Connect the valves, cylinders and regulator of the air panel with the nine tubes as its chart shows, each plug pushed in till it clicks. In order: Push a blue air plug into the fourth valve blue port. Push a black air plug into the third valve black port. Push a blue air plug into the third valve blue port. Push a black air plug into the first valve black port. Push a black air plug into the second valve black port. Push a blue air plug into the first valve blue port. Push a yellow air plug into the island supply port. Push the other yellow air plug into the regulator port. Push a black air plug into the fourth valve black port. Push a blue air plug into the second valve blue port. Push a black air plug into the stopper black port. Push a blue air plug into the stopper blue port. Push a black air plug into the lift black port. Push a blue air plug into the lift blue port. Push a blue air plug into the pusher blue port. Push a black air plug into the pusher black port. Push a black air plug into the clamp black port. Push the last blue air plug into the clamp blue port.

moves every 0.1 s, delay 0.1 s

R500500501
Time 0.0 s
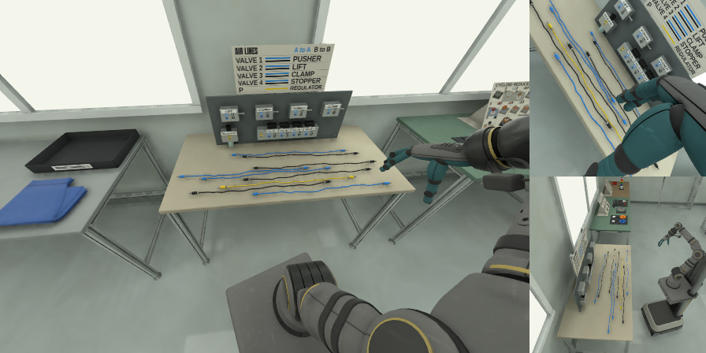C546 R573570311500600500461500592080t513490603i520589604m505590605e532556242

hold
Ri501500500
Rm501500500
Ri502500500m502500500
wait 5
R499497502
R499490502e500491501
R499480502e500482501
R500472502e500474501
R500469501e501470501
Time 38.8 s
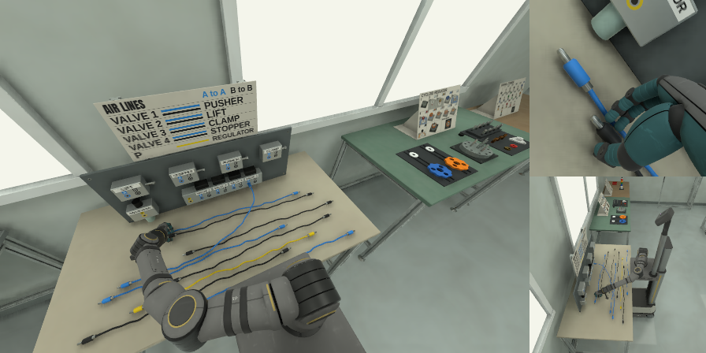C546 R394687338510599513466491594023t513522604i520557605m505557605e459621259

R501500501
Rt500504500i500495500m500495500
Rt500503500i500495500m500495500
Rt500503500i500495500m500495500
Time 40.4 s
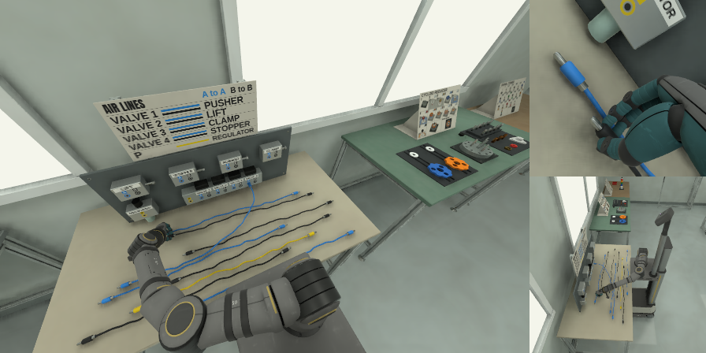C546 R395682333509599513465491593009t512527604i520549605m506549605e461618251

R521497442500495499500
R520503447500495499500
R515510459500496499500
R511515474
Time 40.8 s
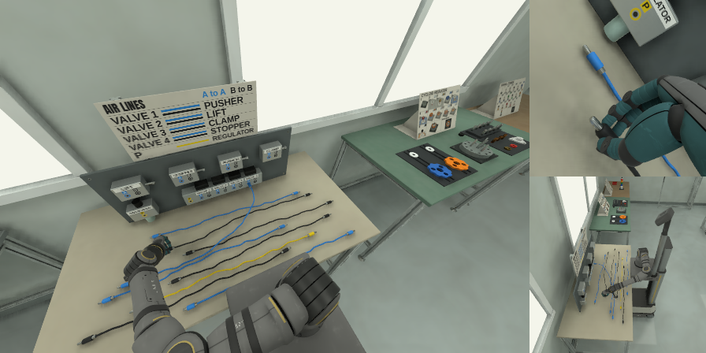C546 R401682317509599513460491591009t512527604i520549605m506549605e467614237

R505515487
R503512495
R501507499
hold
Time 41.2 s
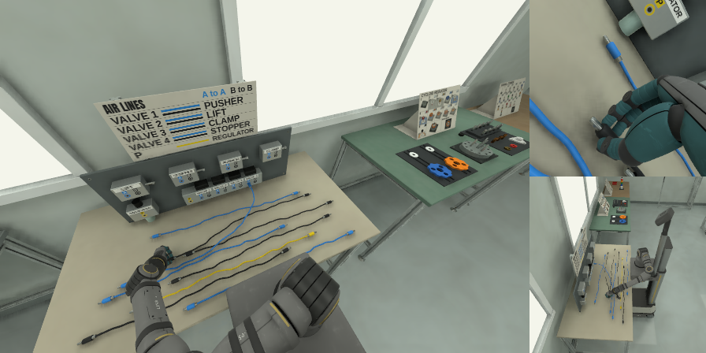C546 R403686312509599514458491591009t512527604i520549605m506549605e469616235

hold
hold
Rt502514495i499493498m499494497
Rt501505498i499498499m500498499
Rt500499500i500501500m500501500
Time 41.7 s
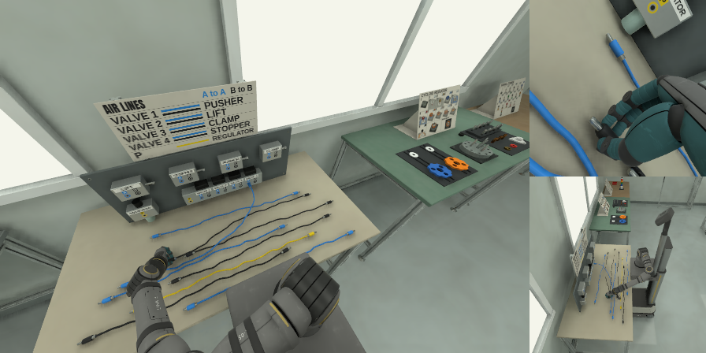C546 R403687312509599514458491591010t512527604i521549605m506550605e468616235

Rt500499500i500501500m500501500
Rt500498500i500502500m500502500
Rt500498500i500502500m500502500
Rt500496500i500505500m500505500
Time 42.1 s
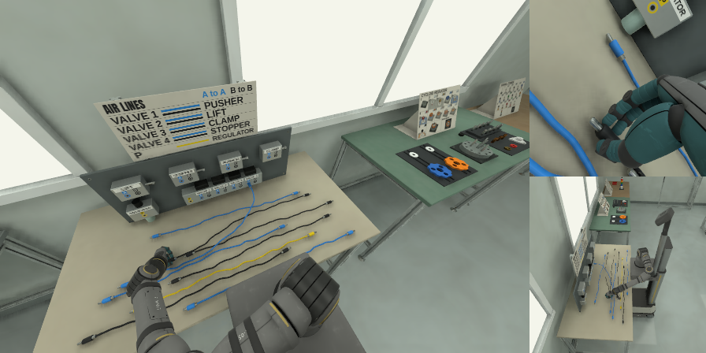C546 R403687312509599514458491591014t512525604i520551605m506552605e468616235

Ri500505500
Rm500504500
Rt501499500
R501499501i500501500
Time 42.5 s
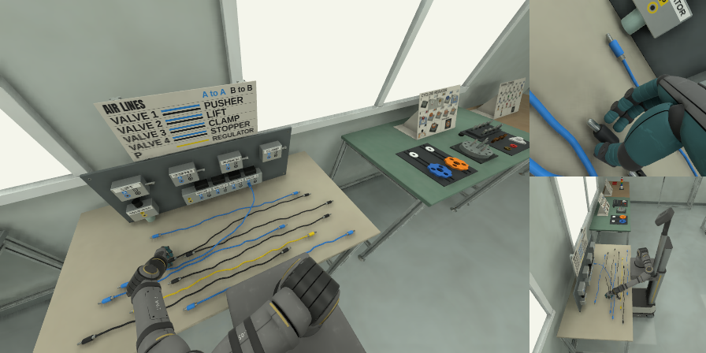C546 R403687312509599514459491591023t512521604i520556605m506557605e468616235

R501495501e502501498
R501489501500499500500
R501480501501496500500
R501474501501491499500
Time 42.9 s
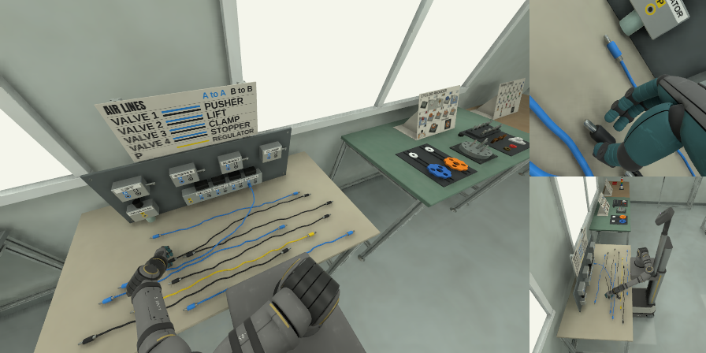C546 R403685312509599514458491590023t513521604i520557605m506557605e469616234

R500472500502483498500
R501475500503475497500
R501479500503468497500
R503482501504464496500
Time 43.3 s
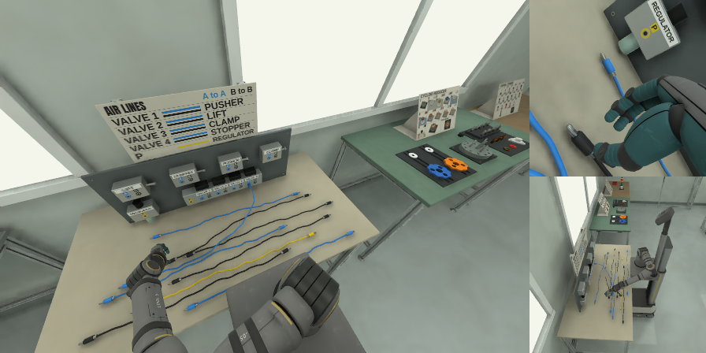C546 R403678312508598518439491579023t513521604i520557605m506557605e470604234

R507487503504463496500e505410559
R511491504505463495500e511407591
R513491504505462495500e520417610
R512487504505461497500e528436611
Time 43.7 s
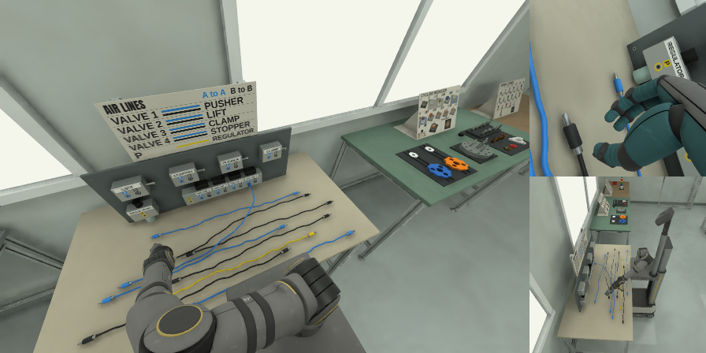C546 R407675313506597524414493550023t513521604i520557605m506557605e471576256

R510485503505460498500e533456598
R511486503504460499500e534473584
R513490504504460498500
R516493505503461497500
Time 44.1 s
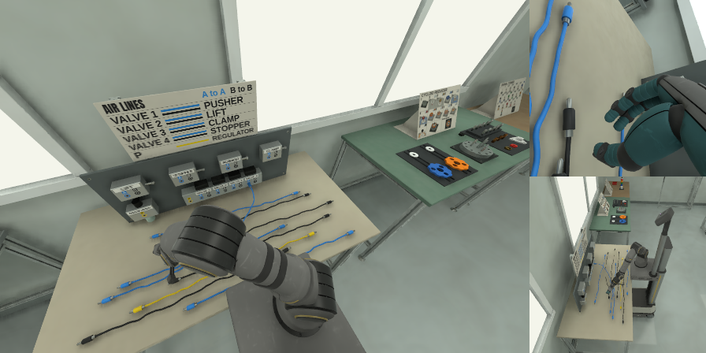C546 R410671314498595530401494511023t513521604i520557605m506557605e481564283

R517496506503461496500
R518497506503461496500
R519499506502461496500
R518499507501461497500
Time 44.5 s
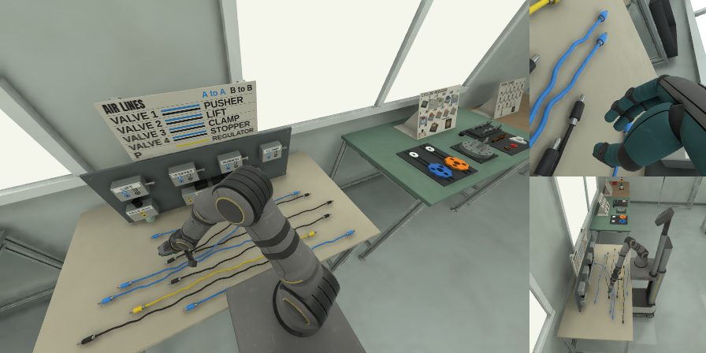C546 R414671315489594531404499471023t513521604i520557605m506557605e492565303

R516498508500462499500
R514496511499462501500
R512494512498462502500
R512495512497462502500
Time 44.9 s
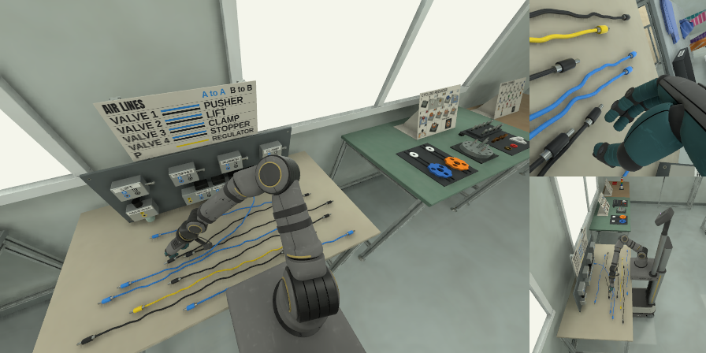C546 R418670316479595525424500435023t513521604i520557605m506557605e512582328

R513497511496462502500
R513498509496462501500
R513499507496461501500
R512500506496461500500
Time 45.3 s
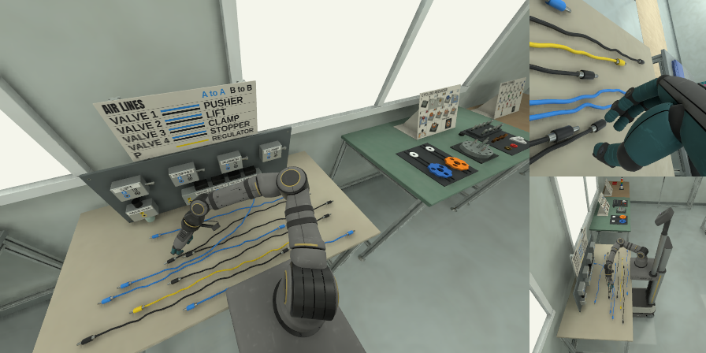C546 R421670319471595512455497411023t513521604i520557605m506557605e520603336

R512500506496461500500
R512501506497461500500
R512501506497461500500
R511500505497461500500
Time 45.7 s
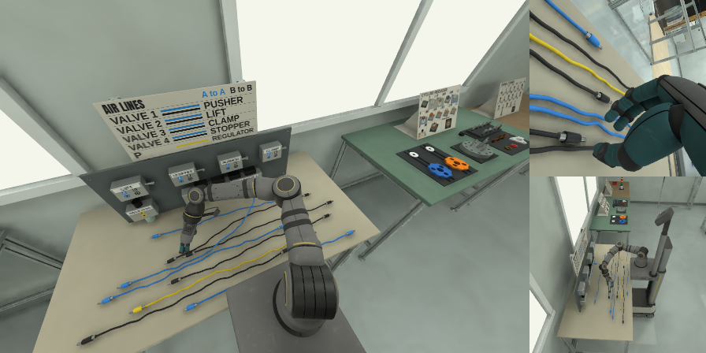C546 R425670320469595494499494400023t513521604i520557605m506557605e514612336

R511500505497462500500
R510500505497464500500
R508500504498471500500
R506500503499478499500
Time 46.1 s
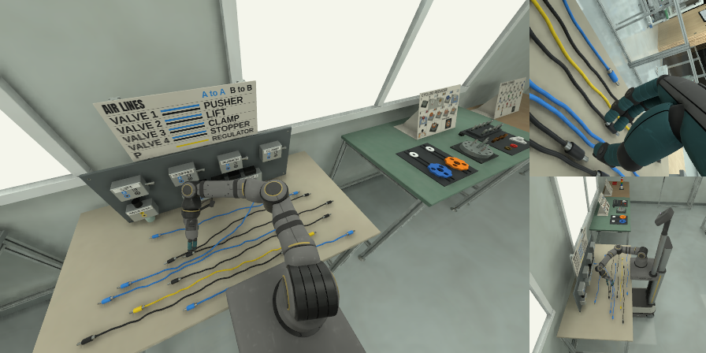C546 R428670321473594480534490407023t513521604i520557605m506557605e505614334

R504500501500487499500
R502499501500493499500
hold
hold
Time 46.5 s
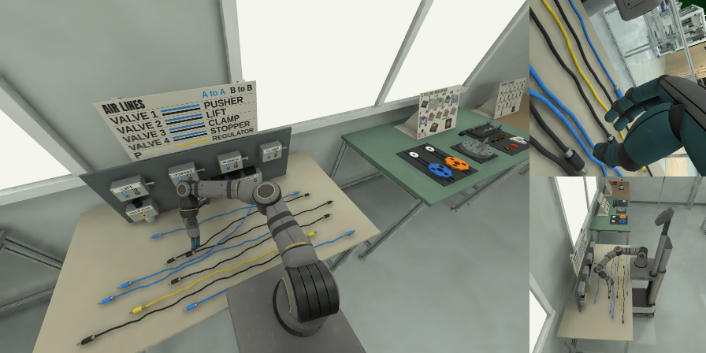C546 R429670322475594478542490410023t513521604i520557605m506557605e501614333

hold
R501500500
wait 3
R501500499
hold
hold
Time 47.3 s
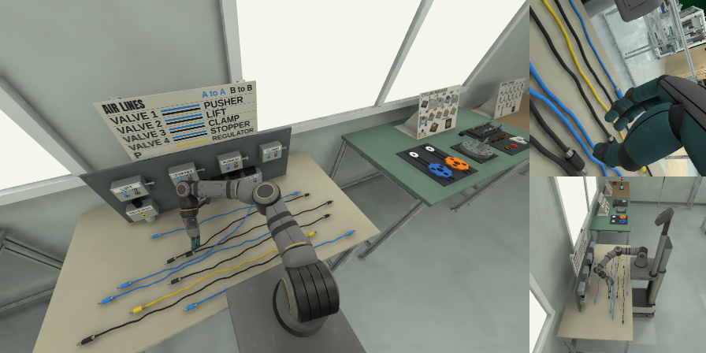C546 R429670321476594478542490410023t513521604i520557605m506557605e501614333

hold
hold
B500504500
B499516500
R499500500 B499533500
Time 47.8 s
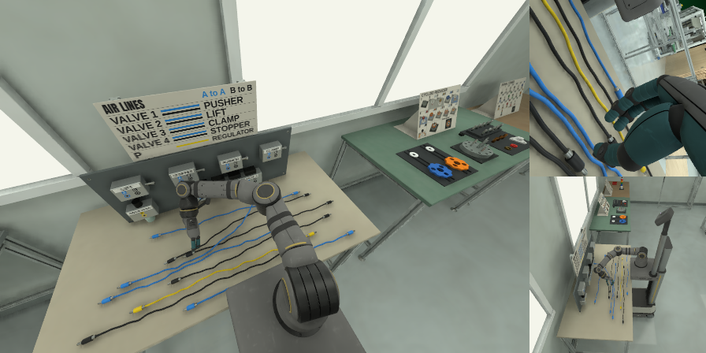C547 R429670321475594478542490410023t513521604i520557605m506557605e499614332

B498547500
B498552499
B498548499
B499537500
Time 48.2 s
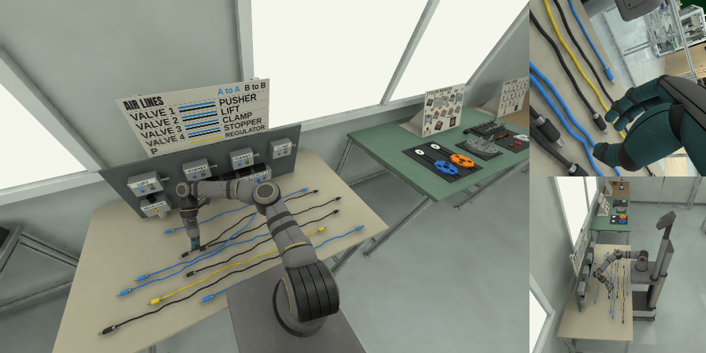C546 R429670321476595478542490410023t513521604i520557605m506557605e499614332

B500520500
hold
hold
hold
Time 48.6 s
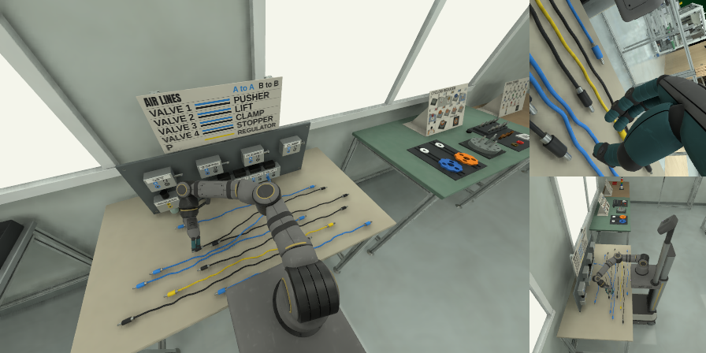C546 R429670322476594478542490410023t513521604i520557605m506557605e501614333

hold
hold
hold
R500504502
R499509504
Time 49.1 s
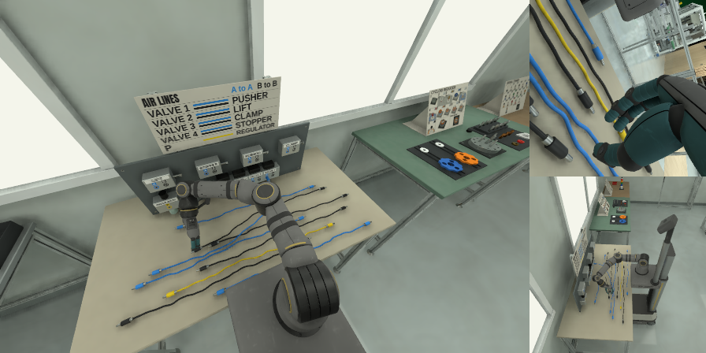C546 R429670321476594478542490410023t513521604i520557605m506557605e501614333

R498518505
R498524506
R498524505
R499520503
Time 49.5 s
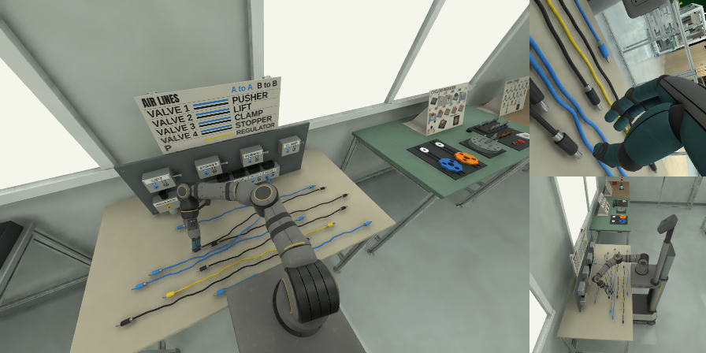C546 R428675323476594478542490410023t513521604i520557605m506557605e499617332

R500513502
hold
hold
hold
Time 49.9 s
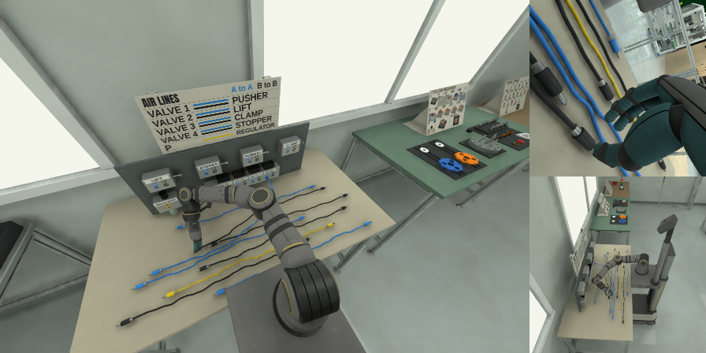C546 R428680323476594478542490410023t513521604i520557605m506557605e498619332

hold
hold
hold
R500499500
hold
R500498500
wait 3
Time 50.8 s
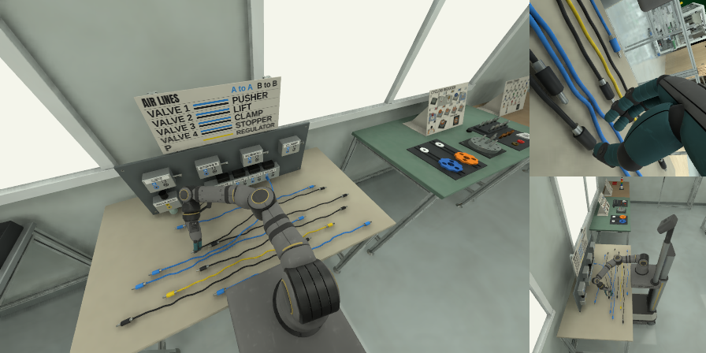C546 R428679323476594478542490410023t513521604i520557605m506557605e498619332

hold
R501504500500497501500
R501509500500494501500
R501516500500491501500
R501520500501491501500
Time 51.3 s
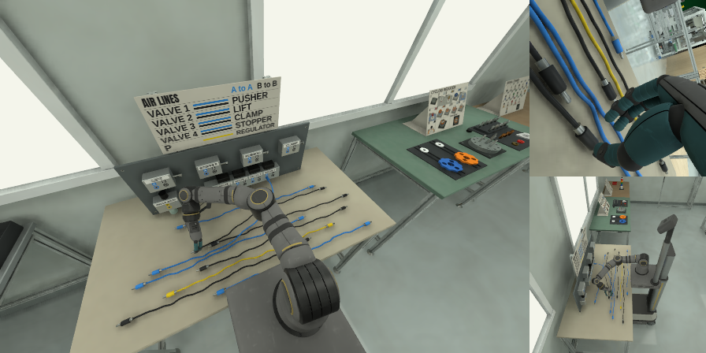C546 R428681323476594477546490412023t513521604i520557605m506557605e496620331

R501519501501493500500
R501516500
R501510500500498500500
hold
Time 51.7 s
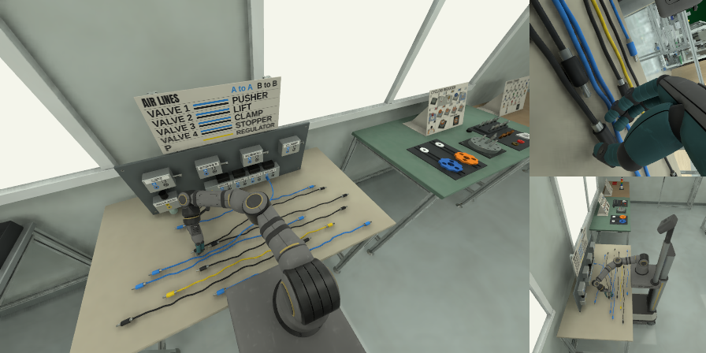C546 R428687323477594476552491415023t513521604i520557605m506557605e493622329

hold
hold
Rt500502500i500498500m500498500
Rt500504500i500496500m500495500
Ri500496500
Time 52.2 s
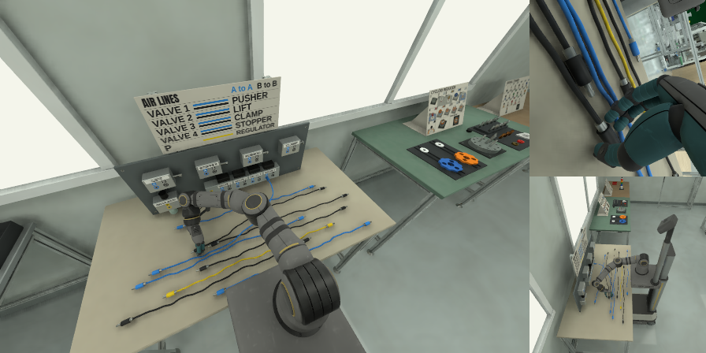C546 R428687323477594476552491415020t512522604i520555605m506555605e493622329

Rt501504500i500495500m500495500
R501501500t501504500i500495500m500495500
Ri500495500m500495500
Rt500499500i500494500m500497500
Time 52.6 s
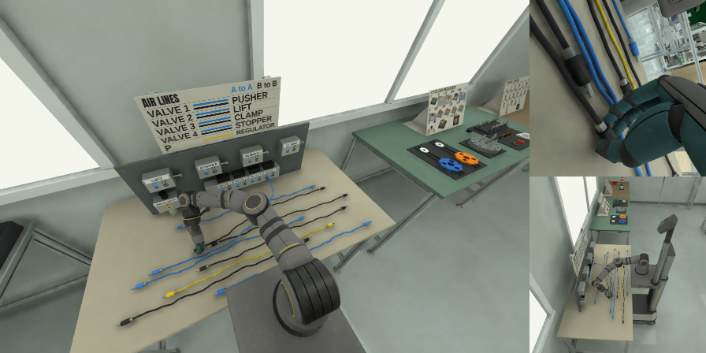C546 R428687323477594476552491415012t512526604i521551606m506550606e493622329

Ri499494500m499500500
Rt501505499i499497499m499497499
Rt502514496i498494497m499494497
Rt502520494i498491496m500491496
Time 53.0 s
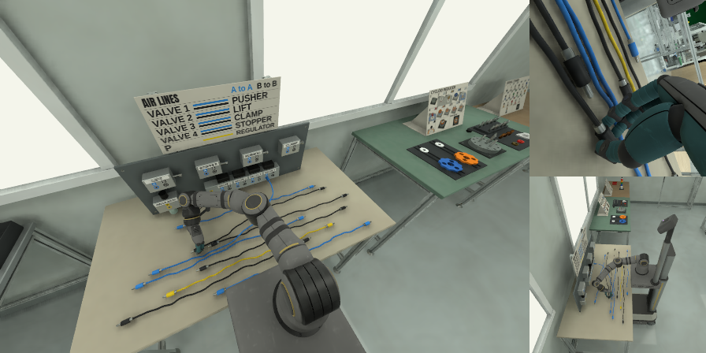C546 R428687323477594476552491415010t513526604i520549606m505549605e493622329

Rt502521493i498490496m500491496
R500500501t502520493
R500496501m499490496
R501490501
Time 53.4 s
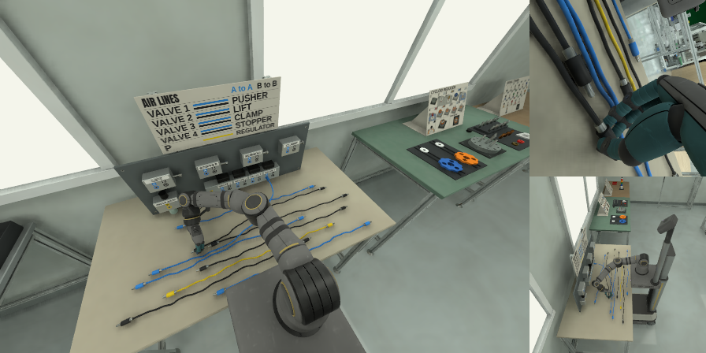C546 R428687323477594476552491415009t512527604i520549605m506548605e493622329

R501477501501502500500m499490495
R503464501501505500500t502513496i499493498m499493497
R505452503502511500500e526476513
R508444505503516499500
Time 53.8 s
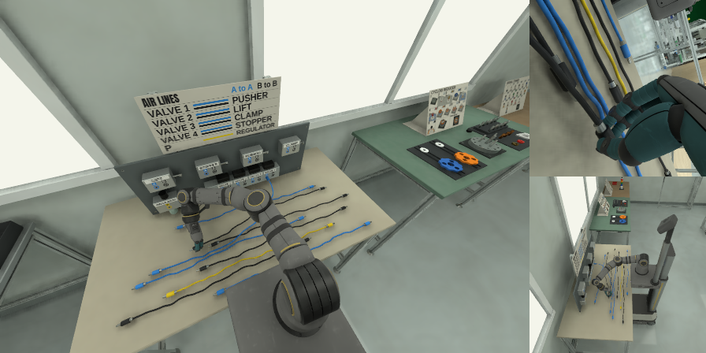C546 R429677324476595479546492412009t513527604i520549606m505548605e497618331

R511442508504521499500i499493497
R516444512505524498500t501514495
R523456519505526498500t501515495i499492497
R531469526505527498500t501517494m499492496
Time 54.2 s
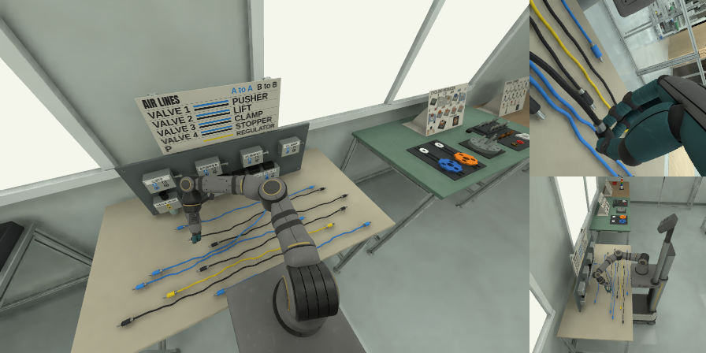C546 R432663327473596489526496404009t513527604i520549605m505548605e509608335

R539483533505527499500t501514496i499493498m499494497
R544491538506527499500t501515495m500493496e560485499
R547496541506527499500t501517494i498491497m500492496e558490496
R548499542506527498500t501519493i498490496m500491496e554489492
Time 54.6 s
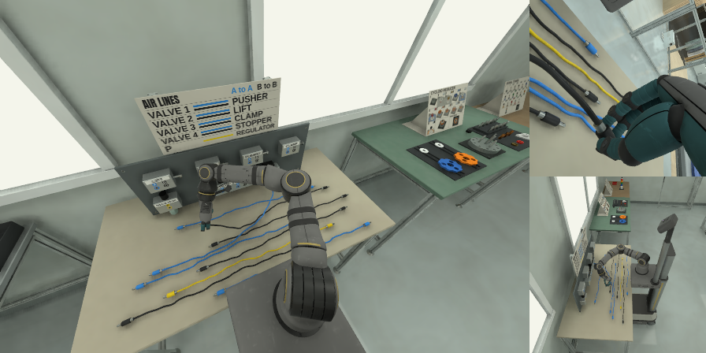C546 R446658340474596504494503400009t512527604i520549606m505548605e527602336

R548499543505527498500e550488489
R548500543505527498500t502520492e546488487
R548500543505527498500m499491495e543489485
R547500543506527498500e540490484
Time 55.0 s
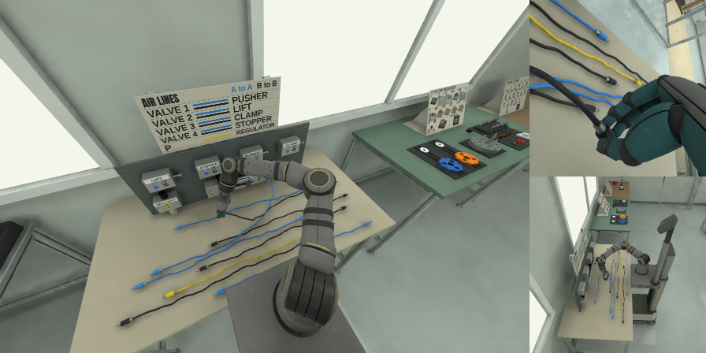C546 R459658352478596515470508405008t512528604i520549605m506548605e542599332

R547500543506527498500
R547500543506527498500
R547500543506527498500
R547500543506527498500t502517494i498491497m499491496
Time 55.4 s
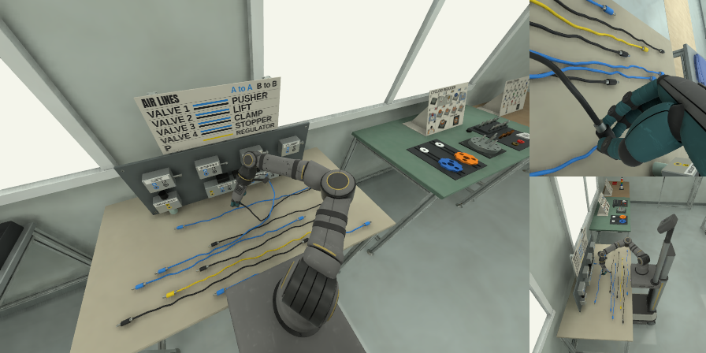C546 R473658365485595526445514418008t512528604i520549606m506548605e552596327

R547500543507527498500t502515495i498492497m499492497
R547500543507527498500t501513496i499493497m499493497
R546501543507527498500e517496487
R543503542506527499500
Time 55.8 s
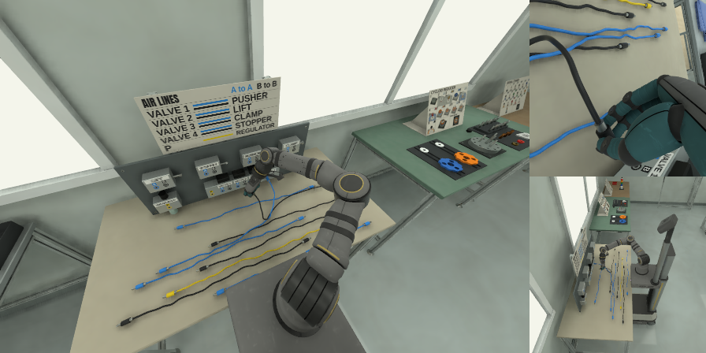C546 R488658378496593535424520438009t513527604i521549605m505548605e558593323

R535510537505525499500m500494497
R524518532505521499500
R511524528504515499500
R500526525503509499500t501515495
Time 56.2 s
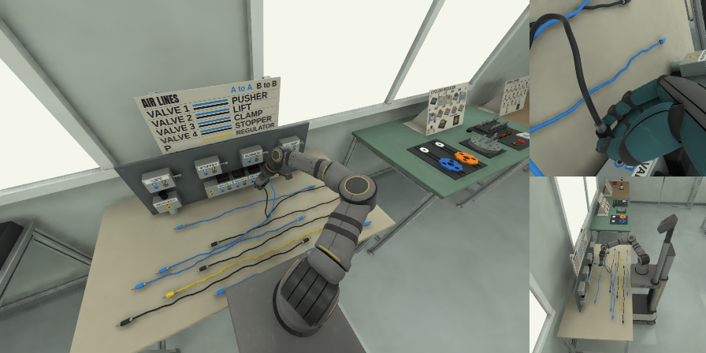C546 R497662389506592540412524459009t512527604i521549605m505548605e560594322

R495522521t501517494i498492498m500493497
R494517516t502519493i498491497m500492496
R496510510500501500500t502520493m500491496
Rt501514495i498494497m499494497
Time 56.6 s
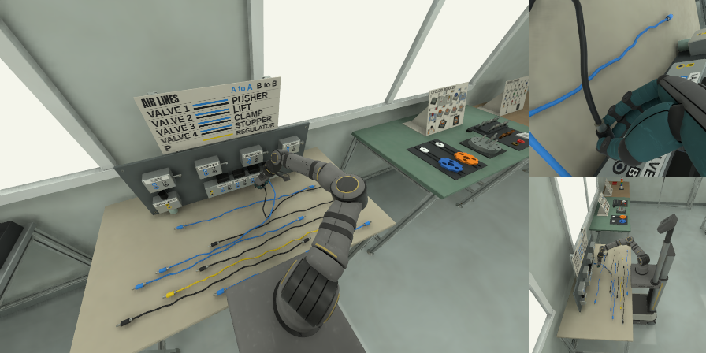C546 R496668395508591540411525462008t513527604i521549605m506548605e556598325

hold
hold
Ri499493498
hold
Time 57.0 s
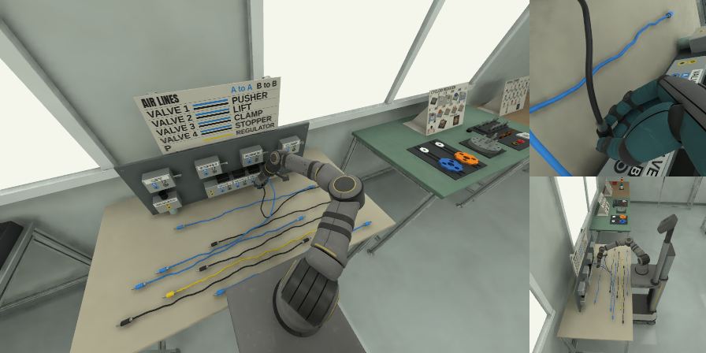C546 R495669395508591540410524463009t513527604i520550605m505548605e556598326

hold
R500500501502498501500
R499502503503497501500
R499504505506495502500
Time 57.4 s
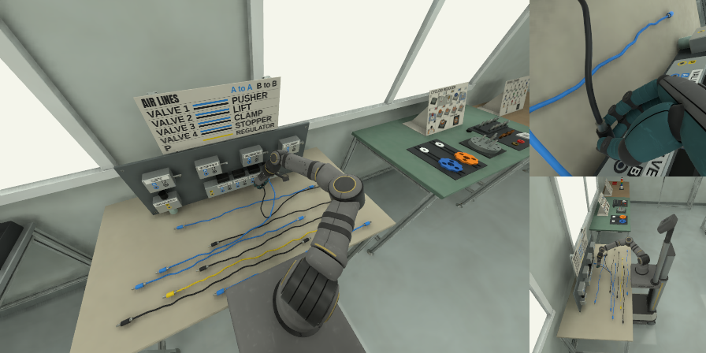C546 R495669395507591541411524462009t513527604i520550605m505548605e556599326

R498505507507494503500
R497504509507494503500
R497503509505495502500
R496502510
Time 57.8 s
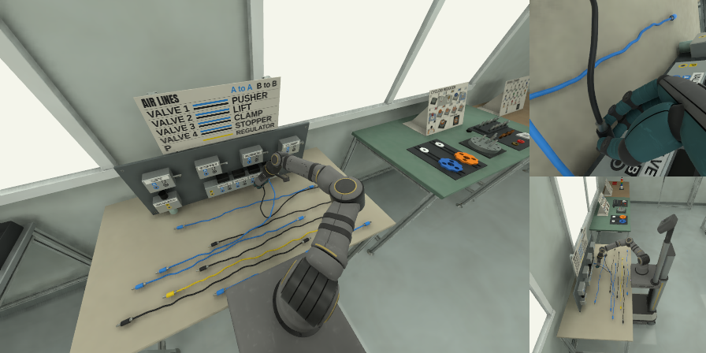C546 R494670398502588548412525458009t513527604i520550605m505548605e556601326

R496501509
R496500508
R497500507
hold
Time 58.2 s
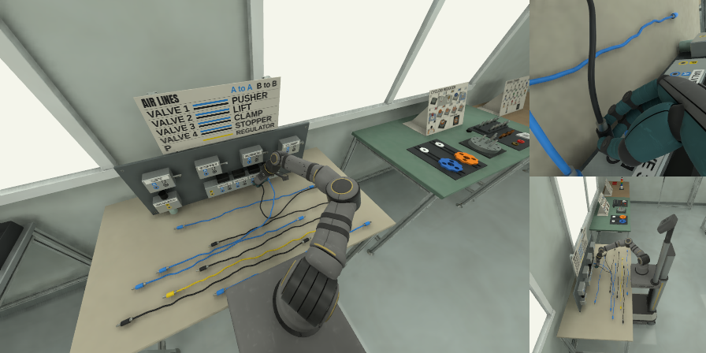C546 R493670400501587549413525457008t513528604i521550606m505548605e555602327

Rt500513496i498492497
Ri498491497
Rt500515494i498490496m500493497
Rt500518493i498489496
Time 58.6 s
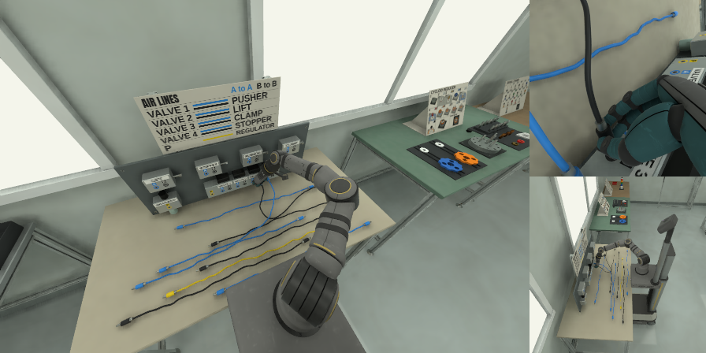C546 R493670401501587549413525457008t513528604i520550605m505548605e554603328

Rm500492496
Rt501521491i497487495m500490495
R499500504500499501500t502526488i497485494m499487494
R498500507500498501500t502527487i497484493m499487493
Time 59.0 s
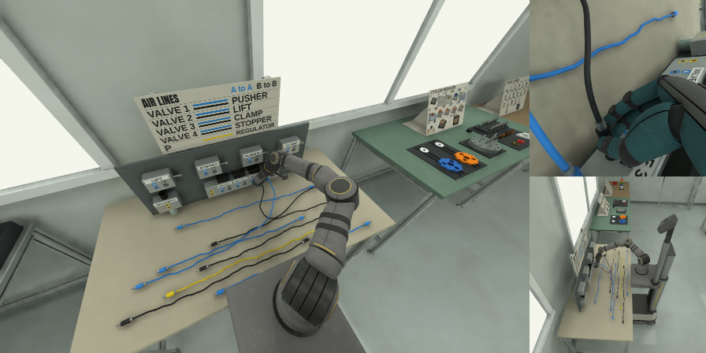C546 R493670401501587549413525457007t513529604i520550606m505548605e554603328

R497500511500497501500
R496500512500497500500
R496501513500497500500
R496501513500497500500
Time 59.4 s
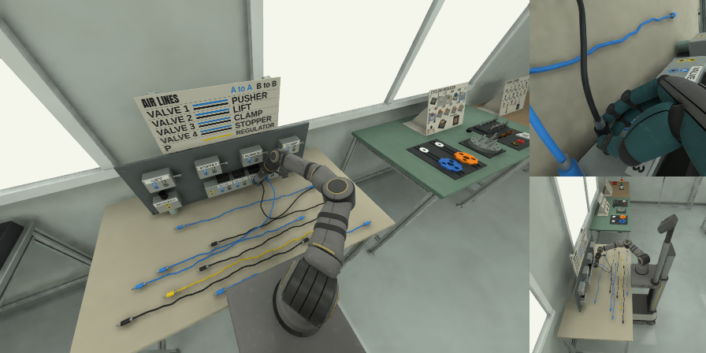C546 R492670404499587548414524454007t514530603i523550606m508549605e552604330

R496502512
Rt500525488m496485492
R498501504501501500500t502526488m496485492
R500502500501503500500
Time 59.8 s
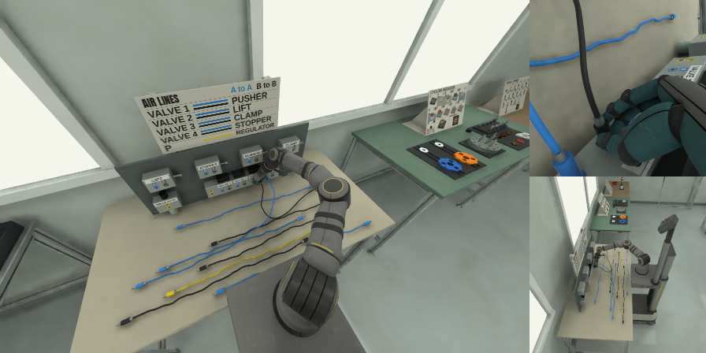C546 R492670405499588548415524454007t516530603i523551606m509549605e550605331

R500502499
hold
R500501500500501500500
hold
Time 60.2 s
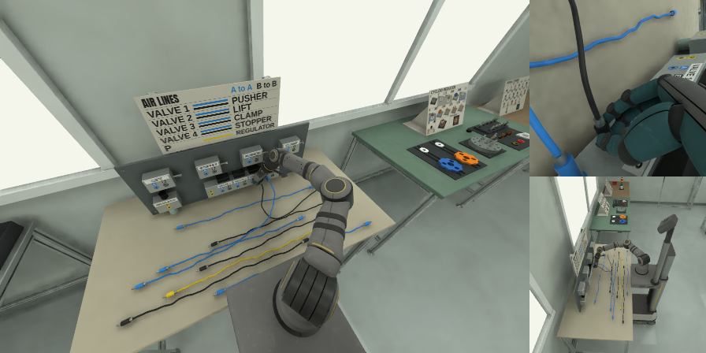C546 R492670404500587549414525456007t515530603i523550606m508549605e552604329

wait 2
Rt501520491i495488495m497489494
Rt500507498i498496499m499496499
Rt500499500i501500500m501500500
R499501501t501499500i501501500m501501500
Rt500498500i501502500m501502500
Rt500498500m500503500
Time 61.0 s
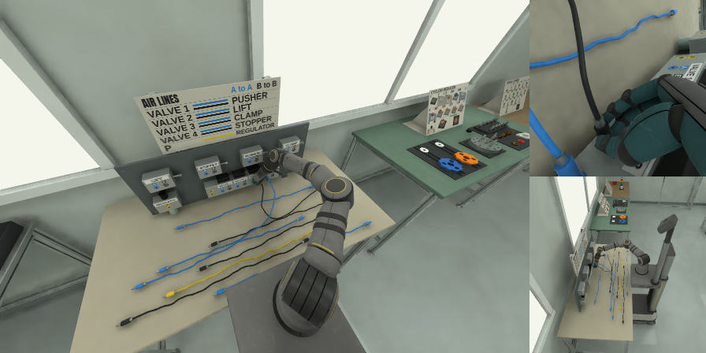C546 R492670404500587549414525456011t515528604i523552606m508550606e552604329

Rt499495500i500506499m500508499
Rt498493500i498505499m499508499
Rt498494501m498505500
Rt498498500i498501500
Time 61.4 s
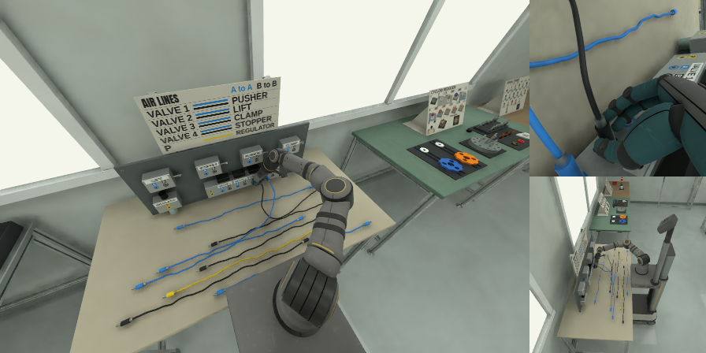C546 R492670404500587549414525456023t514522604i522557605m507557605e552604329

Rt499500500m499499500
R500497498i499499500m499499500
R501493495
R503486488
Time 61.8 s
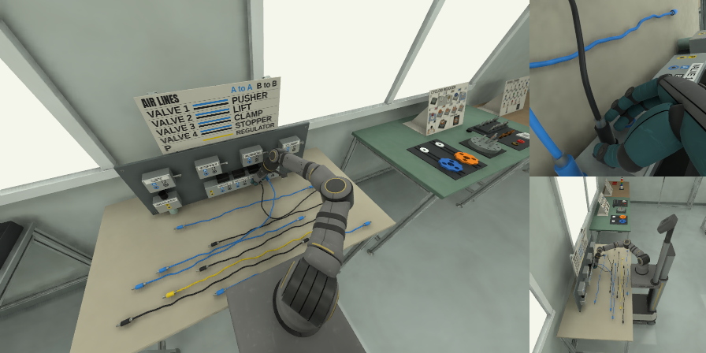C546 R492669403500587549414525456024t513521604i521557605m505557605e552604329

R505480480500501500500
R505474471499503501500e523478481
R504472467499506501500
R493474468498512503500
